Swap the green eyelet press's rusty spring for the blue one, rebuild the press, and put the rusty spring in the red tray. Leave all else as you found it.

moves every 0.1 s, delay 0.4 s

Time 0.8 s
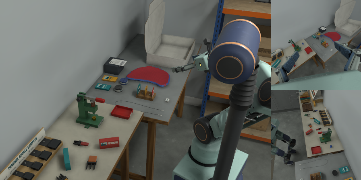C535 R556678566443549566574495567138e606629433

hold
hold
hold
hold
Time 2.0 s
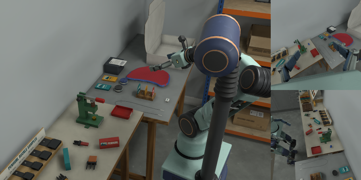C535 R528682572437553557564494576119e596625450

R453527498494493493470e483484546
R453527498495493493500e480486547
R454526498495493493500e470488543
R454527498495493493500
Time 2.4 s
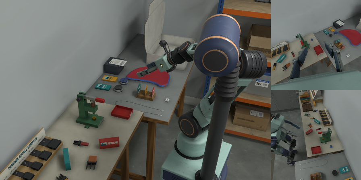C535 R512692571439563548557494582069e590619461

R454527499495494493500
R454527498495494493500
R455526497495493493500
R459524498495494494500
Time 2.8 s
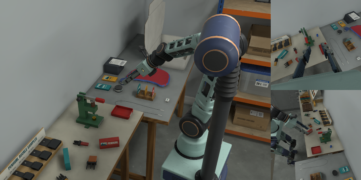C535 R492704571442573535548496588046e579613480

R464520499496495495500
R473514499497496496500
R482510499498497498500
R491505500499499499500
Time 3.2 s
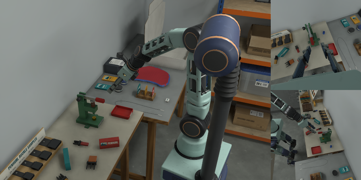C535 R470717570449583523538498592046e552612496

hold
hold
hold
hold
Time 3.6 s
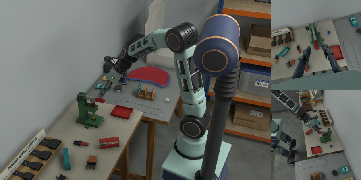C535 R461722570452586517534500594046e542615500

R498507501500500500494
R496515502
R494522503
R494523504
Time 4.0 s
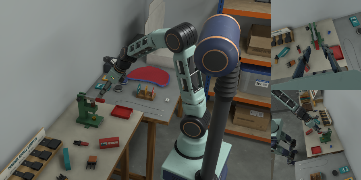C535 R461722570452586518534500594046e542615500

R495521503
R496515502
R498508500
hold
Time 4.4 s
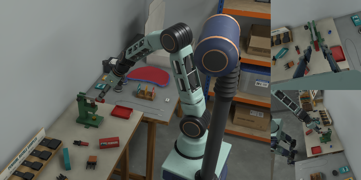C535 R459730571452586517534500594040e536617504

R500500501
hold
R500500500500500501475
hold
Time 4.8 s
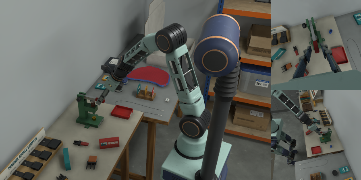C535 R458734571452586518534500594040e534618506

R500499500500500500500
hold
hold
hold
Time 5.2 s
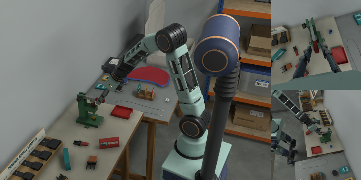C535 R458734572451586518534500594036e534618507

R500499500
R499490500
R498479501
R493466503501500501500
R486459505
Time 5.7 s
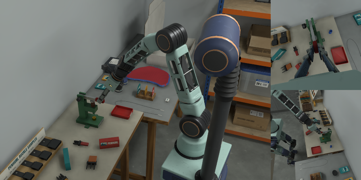C535 R458734572451586518534500594018e534618507

R476456508
R468461511500500502507
R460469514501500502506
R455478517501500502500
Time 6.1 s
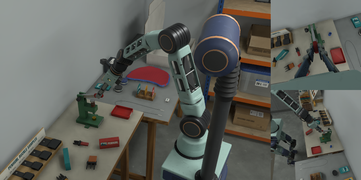C535 R455721573451586518534500594018e537616502

R451489517
R450501517
R451514517
R454525517500500500500
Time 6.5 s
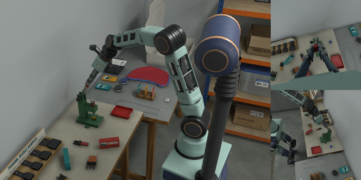C535 R442708577451585518534500594018e532618503

R461535514499500498500
R467543512498501497500
R477549509498501495500
R486552505497500493500
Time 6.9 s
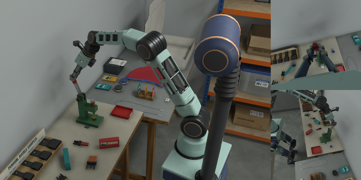C535 R421709585451585518534500594018e516628509

R497552501497500492500
R505547499496500491500
R509534497497500492500
R510524498498500495500
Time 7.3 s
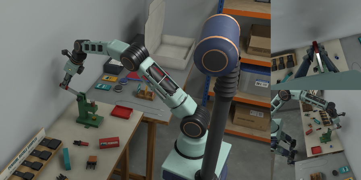C535 R408726590457589516534500594018e501644517

R506511498499500498500
R503505499
hold
hold
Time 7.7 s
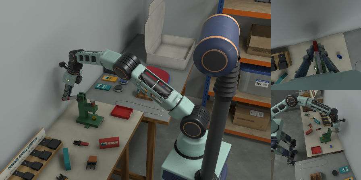C535 R409743589468594512534500594018e493657521

R501500500500500500528
hold
hold
hold
